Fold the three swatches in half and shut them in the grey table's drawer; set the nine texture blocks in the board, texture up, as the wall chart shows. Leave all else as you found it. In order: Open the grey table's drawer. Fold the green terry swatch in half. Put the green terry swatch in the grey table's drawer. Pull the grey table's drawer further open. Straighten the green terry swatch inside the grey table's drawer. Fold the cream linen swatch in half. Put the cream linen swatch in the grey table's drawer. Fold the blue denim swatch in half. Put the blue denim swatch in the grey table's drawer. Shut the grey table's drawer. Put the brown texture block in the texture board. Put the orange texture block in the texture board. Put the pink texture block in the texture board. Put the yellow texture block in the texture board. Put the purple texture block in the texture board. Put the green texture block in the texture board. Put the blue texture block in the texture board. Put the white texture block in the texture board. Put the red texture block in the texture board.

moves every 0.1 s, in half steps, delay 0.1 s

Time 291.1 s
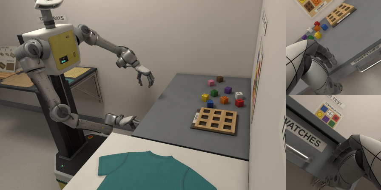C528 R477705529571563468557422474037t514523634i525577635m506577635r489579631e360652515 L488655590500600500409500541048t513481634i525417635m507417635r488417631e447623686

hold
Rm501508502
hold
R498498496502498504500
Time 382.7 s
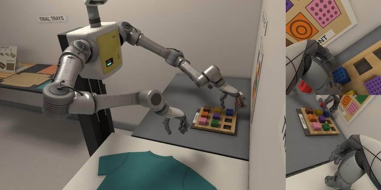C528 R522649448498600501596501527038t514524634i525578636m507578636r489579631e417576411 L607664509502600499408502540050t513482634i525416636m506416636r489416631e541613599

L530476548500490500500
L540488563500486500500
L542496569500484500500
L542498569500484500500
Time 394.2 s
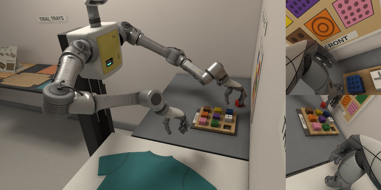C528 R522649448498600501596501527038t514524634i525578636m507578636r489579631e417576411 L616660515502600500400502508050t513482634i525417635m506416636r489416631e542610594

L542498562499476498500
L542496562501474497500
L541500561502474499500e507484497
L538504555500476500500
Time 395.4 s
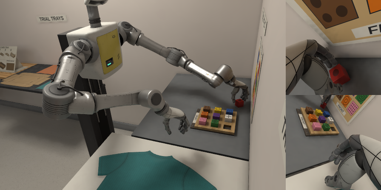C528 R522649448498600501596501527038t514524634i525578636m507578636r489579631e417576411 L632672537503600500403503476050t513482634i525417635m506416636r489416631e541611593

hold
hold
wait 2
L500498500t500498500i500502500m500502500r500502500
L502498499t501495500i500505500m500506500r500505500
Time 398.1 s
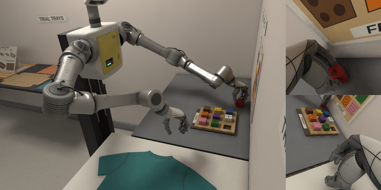C528 R522649448498600501596501527038t514524634i525578636m507578636r489579631e417576411 L633671537503600500403503476031t515473634i525426635m507426636r489432631e541610593

L497446503t502479494
L495440498500502500500t502479494
L487440486500506500500t502478494e514478502
L477454469500512500500t502478494e508482499
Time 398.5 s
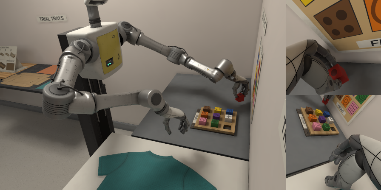C528 R522649448498600501596501527038t514524634i525578636m507578636r489579631e417576411 L632661536503600500403503477031t515473634i525427635m507426636r489432631e543608595

L462476449500518500500t502478494e500494487
L454492437501522502500t502478494e492504477
L451498435501522502500t502478494e490506474
L451498435500522500500t502478494e492504473
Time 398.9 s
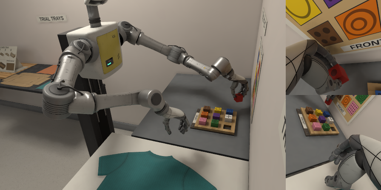C528 R522649448498600501596501527038t514524634i525578636m507578636r489579631e417576411 L624656525503600500401503490031t515473634i525427635m507426636r489432631e543607595

L452496434498522501500t502478494e492502473
L452496434498524501500t502478494e491500471
L451496435500524500500t502478494e490500469
L451496435500522500500t502478494e490498467
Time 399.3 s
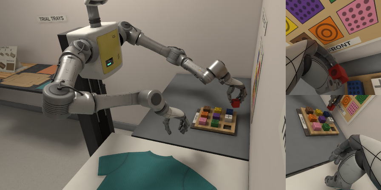C528 R522649448498600501596501527038t514524634i525578636m507578636r489579631e417576411 L615656511503600500400503506031t515473634i525427635m507426636r489432631e542608591

L451498435498522501500t502478494
L452496434498524501500t502478494
L452496434500524500500t502478494
L452496434500522500500t502478494
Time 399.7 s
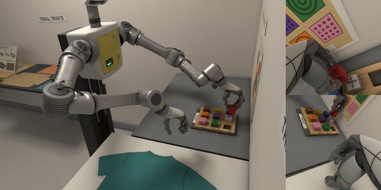C528 R522649448498600501596501527038t514524634i525578636m507578636r489579631e417576411 L605656496503600499403503523031t515473634i525427635m507426636r489432631e540608584

L451498435498522501500t502478494
L456504443498520501500t502478494
L468514459500516500500t502478494
L480526476500510500500t502479494
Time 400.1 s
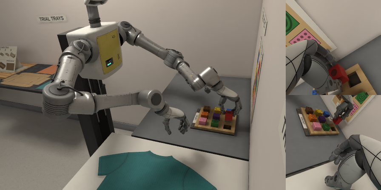C528 R522649448498600501596501527038t514524634i525578636m507578636r489579631e417576411 L595658482502600499408502539031t515473634i525427635m507426636r489432631e536608575

L491536491t502479494e487504486
L496536502t502478494
L500526504497500499500t502478494
L497516503t502478494
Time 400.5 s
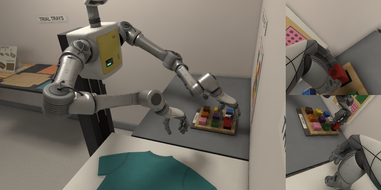C528 R522649448498600501596501527038t514524634i525578636m507578636r489579631e417576411 L594664480502600499408502540031t515473634i525427635m507426636r489432631e534609574

Lt502478494
Lt502478494
L499498503t502478494
Lt502478494
Lt502478494
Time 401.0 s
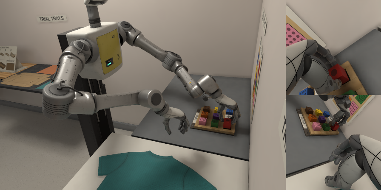C528 R522649448498600501596501527038t514524634i525578636m507578636r489579631e417576411 L594666480503600499409503540031t515473634i525427635m507426636r489432631e534611574

Lt502478494
L501498502t502478494
L501500502t502478494
Lt502478494
L499500503t502478494
L499502503t502478494
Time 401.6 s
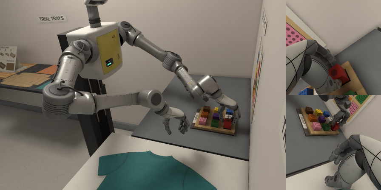C528 R522649448498600501596501527038t514524634i525578636m507578636r489579631e417576411 L594666480503600499409503540031t515473634i525427635m507426636r489432631e533610573

L497506503t502478494
L497508503t502478494
L499508503t502478494
L499508503t502478494
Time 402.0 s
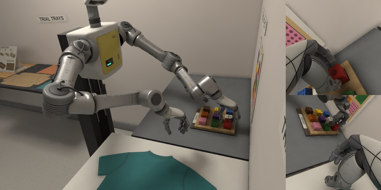C528 R522649448498600501596501527038t514524634i525578636m507578636r489579631e417576411 L594668480503600499409503540031t515473634i525427635m507426636r489432631e533611573

L499506503t502478494
L497506503t502478494
L497504503t502478494
L497504503t502479494
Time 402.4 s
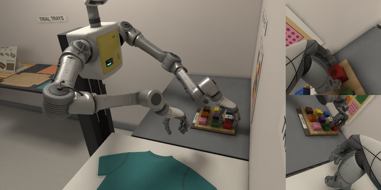C528 R522649448498600501596501527038t514524634i525578636m507578636r489579631e417576411 L594670480503600499409503540031t515473634i525427635m507426636r489432631e532612572

L499502503t502479494
Lt502478494
Lt502478494
Lt502478494
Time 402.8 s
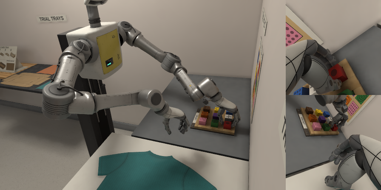C528 R522649448498600501596501527038t514524634i525578636m507578636r489579631e417576411 L594671480503600499409503540031t515473634i525427635m507426636r489432631e532612572

Lt502478494
Lt501489498i499506499m500504499
Lt500499500i500501500m500501500
Lt500501500i500499500m500499500r500499500
hold
Lt500500499i500499500m500499500r500498500
Lt500501500i500499500m500499500r500498500
Lt499504500i500495500m500495500r500495500
Lt499508500i500492500m500492500r500489500
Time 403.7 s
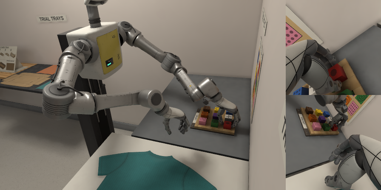C528 R522649448498600501596501527038t514524634i525578636m507578636r489579631e417576411 L594671480503600499409503540035t514476634i525424636m507424636r489430631e532612572

Lt499505500r500488500
Lr500491500
hold
hold
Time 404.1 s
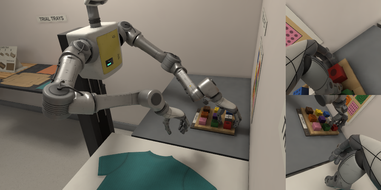C528 R522649448498600501596501527038t514524634i525578636m507578636r489579631e417576411 L594671480503600499409503540049t513482634i525417636m507416636r489418632e532612572

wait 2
L499490503
L499476503
L497458503
L497442503
